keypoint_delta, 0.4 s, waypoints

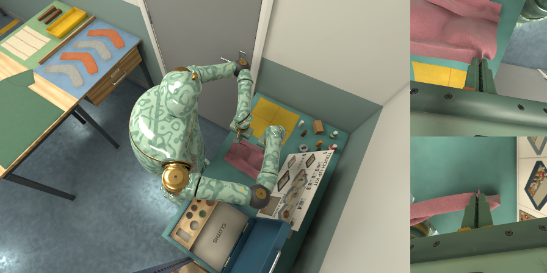R 249 1117 444, -1 100 1, 84 1 -54, 3. L 121 1117 531, 0 100 1, -84 0 55, 3. Base. Camera 1288, -5 90 44, 100 6 0

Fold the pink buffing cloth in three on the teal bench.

R500495500496501503504501498 L500496500496500503504500498 B500500500
